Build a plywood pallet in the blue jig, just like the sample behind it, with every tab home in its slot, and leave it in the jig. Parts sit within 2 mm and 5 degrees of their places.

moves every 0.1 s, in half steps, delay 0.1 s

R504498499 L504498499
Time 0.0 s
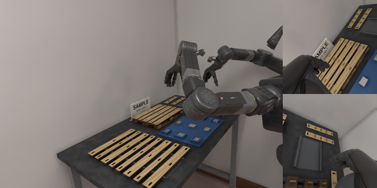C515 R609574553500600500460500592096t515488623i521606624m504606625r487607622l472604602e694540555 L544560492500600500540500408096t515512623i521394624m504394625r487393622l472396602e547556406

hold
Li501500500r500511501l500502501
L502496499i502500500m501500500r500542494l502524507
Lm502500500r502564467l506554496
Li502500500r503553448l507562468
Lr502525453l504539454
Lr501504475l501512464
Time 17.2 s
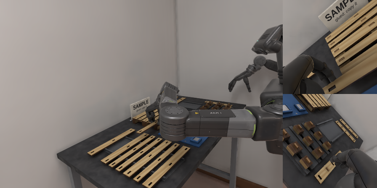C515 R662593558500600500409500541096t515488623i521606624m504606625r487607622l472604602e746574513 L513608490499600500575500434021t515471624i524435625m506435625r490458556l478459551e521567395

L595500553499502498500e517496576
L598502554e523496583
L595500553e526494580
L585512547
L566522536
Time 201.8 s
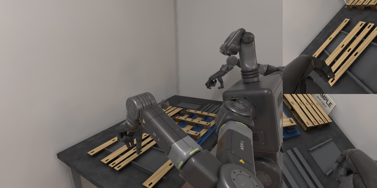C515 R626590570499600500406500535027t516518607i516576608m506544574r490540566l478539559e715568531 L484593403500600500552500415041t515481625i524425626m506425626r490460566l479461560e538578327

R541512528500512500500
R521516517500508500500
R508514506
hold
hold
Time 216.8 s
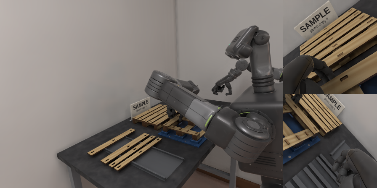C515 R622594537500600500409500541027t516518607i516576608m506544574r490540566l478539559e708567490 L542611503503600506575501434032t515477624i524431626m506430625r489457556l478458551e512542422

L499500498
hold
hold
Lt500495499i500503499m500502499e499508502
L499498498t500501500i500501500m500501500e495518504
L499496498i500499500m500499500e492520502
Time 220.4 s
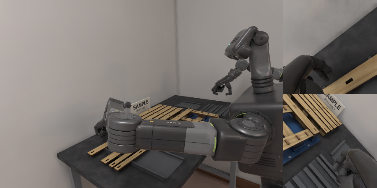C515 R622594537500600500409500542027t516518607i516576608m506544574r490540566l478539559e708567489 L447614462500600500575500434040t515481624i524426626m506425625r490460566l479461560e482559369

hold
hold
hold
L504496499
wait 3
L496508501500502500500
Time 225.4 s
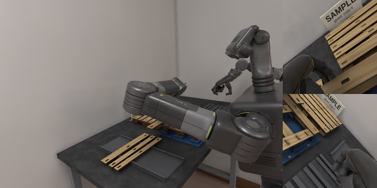C515 R622594537500600500409500542027t516518607i516576608m506544574r490540566l478539559e708567489 L526601482503600503575500434032t515478625i524432625m506431625r490457556l478458551e495542401

L615490525
L615488525501500498500
L610496522t502489498i499506499
L588512517
L561530512e535536553
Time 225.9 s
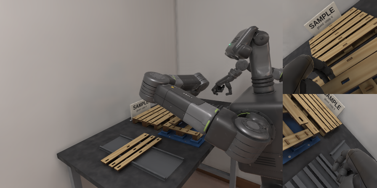C515 R623594537500600500409500542027t516518607i516576608m506544574r490540566l478539559e708567489 L553600488504600503575500434032t515478625i524431626m506431625r490457556l478458551e509541418

L533534506e514548536
L513530501e504544522
L501516498502500499500e498526509
hold
L499498498
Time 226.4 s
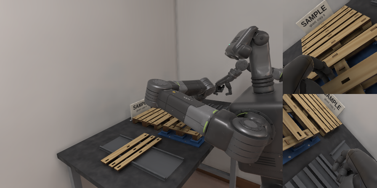C515 R622594537500600500409500541027t516518607i516576608m506544574r490540566l478539559e708567490 L557607489504600504575500434032t516478625i524431626m506431625r490457556l478458551e511548423

hold
L499498498
hold
hold
L497500497
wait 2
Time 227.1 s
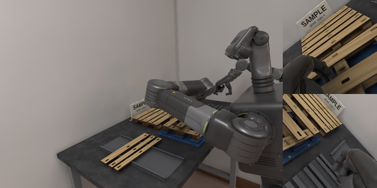C515 R622594537500600500409500542027t516518607i516576608m506544574r490540566l478539559e708567489 L557607489504600504575500434032t516478625i524431626m506431625r490457556l478458551e510549423

hold
L500502500
L498508501502500501500e500520506
L498512501e498528507
L499512498502500499500e495532505
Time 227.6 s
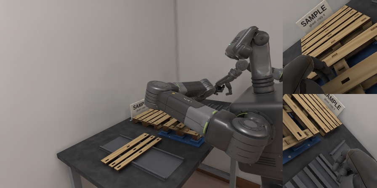C515 R623594537500600500409500542027t516518607i516576608m506544574r490540566l478539559e708567489 L557608489503600505575501434032t516478625i524431626m506431625r490457556l478458551e510550423

L499508498
L499506496
L499504498
L499504498
hold
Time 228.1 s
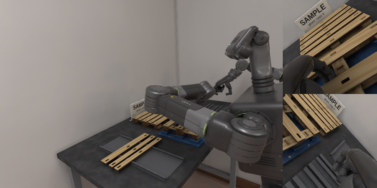C515 R623594537500600500409500542027t516518607i516576608m506544574r490540566l478539559e708567489 L557610489504600505575501434032t516478625i524431626m506431625r490457556l478458551e509555424

hold
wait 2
L499500498
L499504498
hold
hold
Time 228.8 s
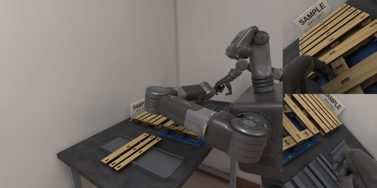C515 R622594537500600500409500541027t516518607i516576608m506544574r490540566l478539559e708567489 L557611489504600505575501434033t516479625i524431626m506431626r490457556l478458551e509555424

hold
Lt500494499i500503500m500502500
L499498498t500499500i500501500m500501500
Lt500501500i500499500m500499500
L499498498t500502500i500498500m500498500
L499496498t500502500i500497500m500497500
L499492498t500503500i500497500m500497500
L499480498t500503500i500497500m500497500
L497468497t500501500i500497500r500501502l500500502
L485456490t500499500r500502506l501502505
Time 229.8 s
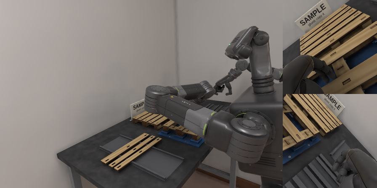C515 R622594537500600500409500542027t516518607i516576608m506544574r490540566l478539559e708567489 L557608489504600505575501434041t515483625i524426626m506426625r490457556l478458551e509554424

L466454480m500499500r500501505l500501503
L437468467498500501500i499500499r500503505l501502505
L414490457r500502504l500501504e445494434
L399504451
L399508451499500502500r500500502
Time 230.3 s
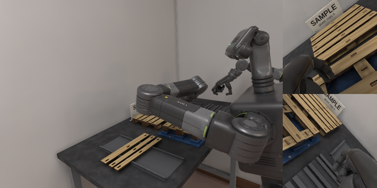C515 R622594537500600500409500541027t516518607i516576608m506544574r490540566l478539559e708567489 L540602482503600504575500434041t515481625i523426625m507425626r490461564l478461558e498551410

L401510450r500499501l501500501
L401508450r500499501e453512411
L401508450498500501500r500499501e458512408
L401508450e467510410
L399508451498500501500r500500501
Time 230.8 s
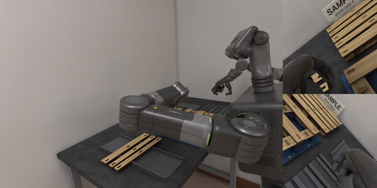C515 R622594537499600500409500542027t516518607i516576608m506544574r490540566l478539559e708567489 L515605470502600503575500434041t515481625i523426625m507425626r490460565l479461559e486555387

L401508450499500502500
L401508450
L401510450499500502500
L402508452e495510422
L399508451498498501500
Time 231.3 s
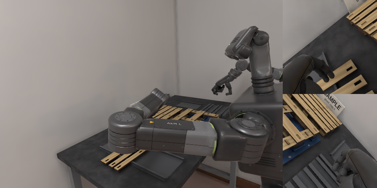C515 R622594537500600500409500541027t516518607i516576608m506544574r490540566l478539559e708567489 L491608458501600501575500434041t515481625i523426625m507425626r490460566l479461559e482560365

L399508451498498501500
L404510452498500501500
L418514458499500502500
L435516466
L461520480
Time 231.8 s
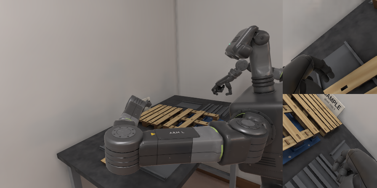C515 R622594537500600500409500542027t516518607i516576608m506544574r490540566l478539559e708567489 L469611447500600500575500434041t515481625i523426625m507425626r490460566l479461559e483563352

L478520487
L493514496
hold
hold
L501498498
hold
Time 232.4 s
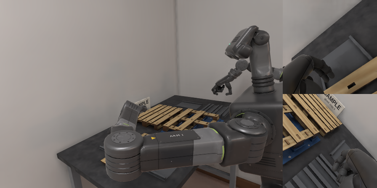C515 R622594537500600500409500542027t516518607i516576608m506544574r490540566l478539559e708567489 L466614446500600500575500434041t515481625i523426625m507425626r490460566l479461559e483565350

L501502498e500494500
L501512498
L502520499
L501524498
L499520498
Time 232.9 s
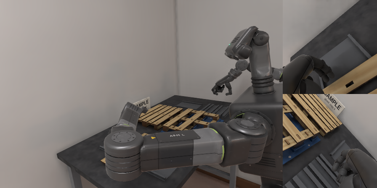C515 R622594537500600500409500541027t516518607i516576608m506544574r490540566l478539559e708567489 L466617446500600500575500434041t515481625i523426625m507425626r490460566l479461559e483565350

L499516498
L499508498
hold
hold
hold
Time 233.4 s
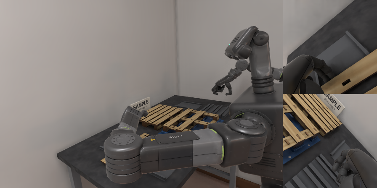C515 R622594537500600500409500542027t516518607i516576608m506544574r490540566l478539559e708567489 L466620446500600500575500434041t515481625i523426625m507425626r490460566l479461559e483566350

Lt500494500i500504500m500506500
hold
Li500504500
Lt500500499i500504500m500500499
Lt500497499i501500500m500502499
Lt500493499i500501500m500504499r500500499
Lt500488498i500503499m500506499r500500497l500500497
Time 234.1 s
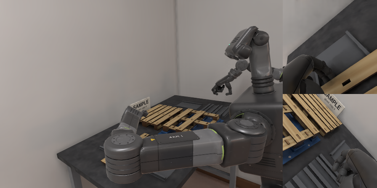C515 R622594537500600500409500542027t516518607i516576608m506544574r490540566l478539559e708567489 L466620446500600500575500434034t515478624i524429625m507429625r490460566l479461559e483566350

Lt500488498i499504499
Li499505499m499507498r500500497
Lr500500497l501500498
Lt501489498r500500497l501499498
Lm500506498r500500497l501499498
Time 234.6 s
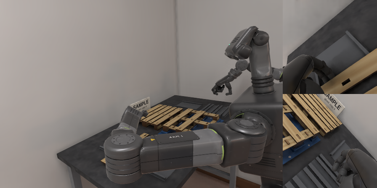C515 R622594537500600500409500542027t516518607i516576608m506544574r490540566l478539559e708567489 L466620446500600500575500434032t515477624i523430625m506430626r490460561l479460555e483566350

Lr500500497l500500498
L500496500
L500484500r500499497l500500498
L499466498
L501442498
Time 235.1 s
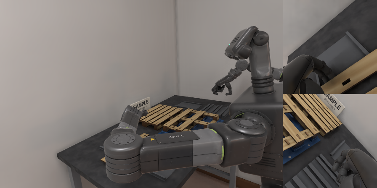C515 R622594537500600500409500542027t516518607i516576608m506544574r490540566l478539559e708567489 L466619446500600500575500434032t516477625i523430625m506430625r491460558l479460553e483566350

L508426500r499499499l500499499
L538424508e501466512
L569436518e501462525
L597460527r500498499l500499499e498470538
L610482530501502498500e499476548
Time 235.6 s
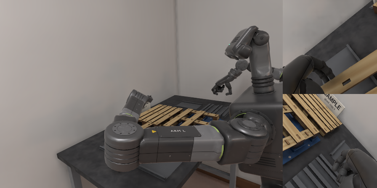C515 R622593537500600500409500542027t516518607i516576608m506544574r490540566l478539559e708567489 L475603448500600500575500434032t516477625i523430625m506430625r490459557l478459552e483559352

L614492531
L614494531501500498500
L614494529
L614494531501500498500
L614494531e515476591
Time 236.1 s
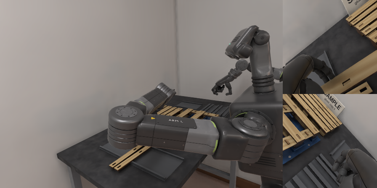C515 R622594537500600500409500542027t516518607i516576608m506544574r490540566l478539559e708567489 L507601457501600501575500434032t516477625i523430625m506430625r490457556l478458551e483554372

L612494530501500498500e524472597
L612494530e529476600
L614492529e539480605
L614494529501500498500e547478603
L614494529
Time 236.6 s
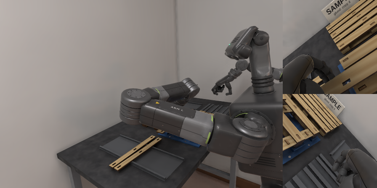C515 R622594537500600500409500542027t516518607i516576608m506544574r490540566l478539559e708567489 L535600465502600502575500434032t516477625i523430625m506430625r490457556l478458551e492548397

L612494530501500498500
L612494530
L612496530501502498500e583480589
Re501496498 L609500528e589462575
L589516521e578470559
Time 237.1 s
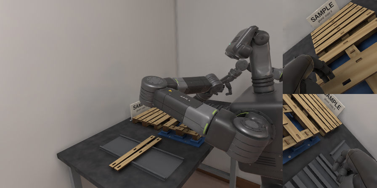C515 R622594537500600500409500542027t516518607i516576608m506544574r490540566l478539559e708567489 L561599473503600503575500434032t516477625i523430625m506430625r490457556l478458551e506544416

L561532512501500498500
L531534506t499489498m500505499
L511530501
L502518499
hold
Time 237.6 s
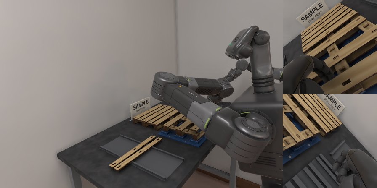C515 R622594537500600500409500541027t516518607i516576608m506544574r490540566l478539559e708566489 L572607476504600504575499434032t515476625i523430625m506430626r490457556l478458551e518543427

hold
hold
L499504498501498504500
L500510500502496508500
L500512500
L499510498t501489498m500506498
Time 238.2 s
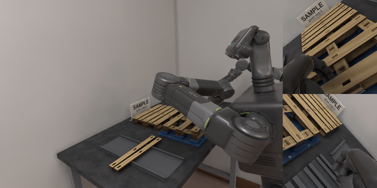C515 R622594537500600500409500542027t516518607i516576608m506544574r490540566l478539559e708566489 L573608476501600504576502435032t514476625i523430625m506430626r490457556l478458551e520543428

L499508496
L499506498
L499506498
L499504498
L499502498
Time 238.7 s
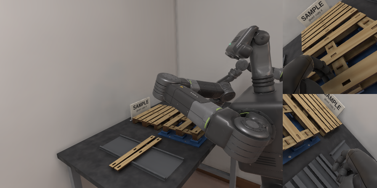C515 R622594537500600500409500542027t516518607i516576608m506544574r490540566l478539559e708566489 L573610476501600504576502435032t515477625i523430625m507430626r490457556l478458551e520545429

hold
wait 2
L499502498
L499504496t502489498
L499504496
hold
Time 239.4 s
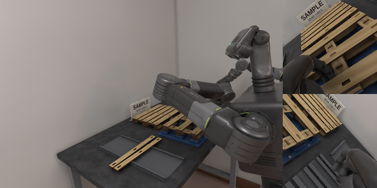C515 R623594537500600500409500542027t516518607i516576608m506544574r490540566l478539559e708566489 L573611476501600505576502435032t515476625i523430625m507430625r490457556l478458551e520545429

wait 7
L499498498
L497494497500502500500
L497496497
L499500496
L501502498
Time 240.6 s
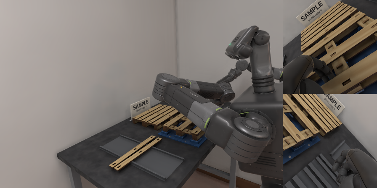C515 R622594537500600500409500542027t516518607i516576608m506544574r490540566l478539559e708566489 L572611476501600505575502434032t516477625i523430625m507430625r490457556l478458551e519545428

L502502499
L500500500
L498500501
L496500499
L495500497
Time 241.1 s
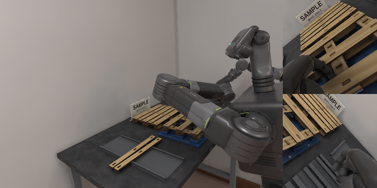C515 R623594537500600500409500542027t516518607i516576608m506544574r490540566l478539559e708566489 L572611476501600505575502434032t516477625i523430625m507430625r490457556l478458551e519545429

L497500497
L499500498
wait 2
Lt501492498i500504499m499504499
L499498498t500497500i500501500m500501500
Lt500501500i500499500m500499500
L499496498t500501500i500498500
Lt500502500i500498500m500498500
L499492498t500502500i500497500m500498500
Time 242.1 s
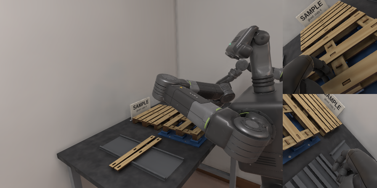C515 R622594537500600500409500542027t516518607i516576608m506544574r490540566l478539559e708566489 L572611476501600505575502434035t515478625i523428625m507428626r490457556l478458551e519545429

L499482498t500503500m500497500
L496468495i500499500r500502502l500501502
L480456489r500501504l500501503e486472479
Re500506500 L459452478r500503505l501502506
L428468464r500501506l500501504
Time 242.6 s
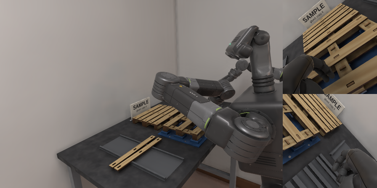C515 R623594537499600500409500542027t516518607i516576608m506544574r490540566l478539559e708566489 L571606475501600505575502434040t515481625i524426625m507425626r490459558l478459552e518542426

L405492449498500501500l500500503
L392504445r500500504l500500502e418504413
L389510443e421506401
L393510444498500501500t500499500r500500502
L393510442l500500501
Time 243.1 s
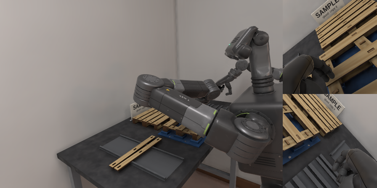C515 R622593537499600500409500541027t516518607i516576608m506544574r490540566l478539559e708567489 L549603464501600504575502434041t515481625i523426625m507425626r490460565l478460558e499541407

L392508445498500501500r500500501
L389510443498500501500e452524370
L391510443496500501500l501501501
L391510443
L391510443
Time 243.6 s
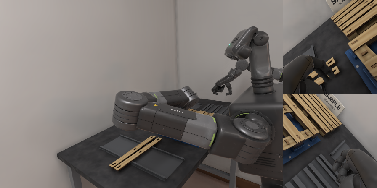C515 R622593537499600500409500541027t516518607i516576608m506544574r490540566l478539559e708567489 L519606448501600502575501434040t515481625i523426625m507425626r490460566l479460559e484549369

L389510443e498532372
L391510443498498501500e508528384
L396510446e514530401
L408514453498500501500e515530419
L427518462e515524440
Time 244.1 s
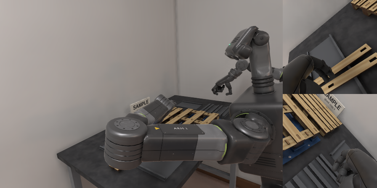C515 R623594537500600500409500541027t516518607i516576608m506544574r490540566l478539559e708567489 L492609435501600500575500434040t515481625i523426625m507425626r490460566l479461559e486557341

L456520477
L477522485
L492514494
hold
hold
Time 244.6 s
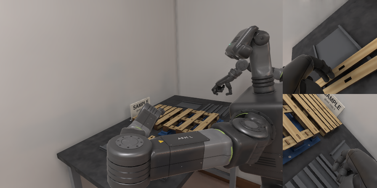C515 R622594537500600500409500542027t516518607i516576608m506544574r490540566l478539559e708567489 L484614430500600500575500434040t515481625i523426625m507425626r490460566l479461559e487560336

L500500500
hold
L507504494
L516510483500504500500
L521518480
L514520484
L508516490
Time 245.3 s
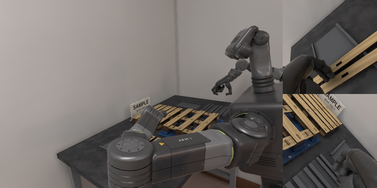C515 R622593537500600500409500541027t516518607i516576608m506544574r490540566l478539559e708567489 L487616428500600500574500433040t515481625i523426625m507425626r490460566l479461559e488562333

L506508492
L510506491498500501500i500499500
L511506489
L511506487
L511506487
